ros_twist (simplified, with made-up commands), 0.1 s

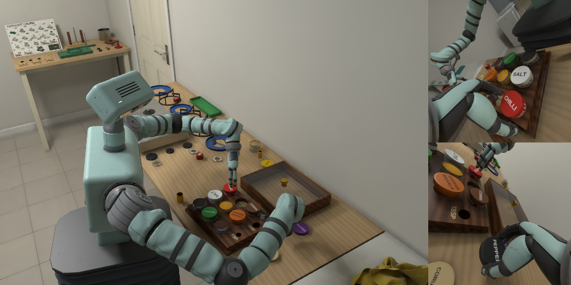R 548 -161 63, 0 0 -100, 46 89 0, 51, tips 13 6 105, 20 70 105, 5 70 105. L 449 136 86, 0 0 -100, 18 98 0, 61, tips 12 -3 105, 20 -77 105, 6 -76 105. Base. Camera 117 -1016 969, 19 84 -51, 97 -25 -4

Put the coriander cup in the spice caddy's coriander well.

right_twist: {linear: {x: -0.154, y: 0.142, z: 0.063}, angular: {x: 0.02, y: 0.02, z: 0.15}}
right_gripper: {position: 0.037}
right_thumb: {thumb_x: 0.000, thumb_y: 0.000, thumb_z: 0.000}
right_index: {index_x: 0.000, index_y: 0.000, index_z: 0.000}
right_middle: {middle_x: 0.000, middle_y: 0.000, middle_z: 0.000}
left_twist: {linear: {x: 0.096, y: 0.150, z: 0.014}, angular: {x: 0.00, y: 0.00, z: 0.69}}
left_gripper: {position: 0.064}
left_thumb: {thumb_x: 0.000, thumb_y: 0.000, thumb_z: 0.000}
left_index: {index_x: 0.000, index_y: 0.000, index_z: 0.000}
left_middle: {middle_x: 0.000, middle_y: 0.000, middle_z: 0.000}
cmd_vel: {linear: {x: 0.000, y: 0.000}, angular: {z: 0.00}}
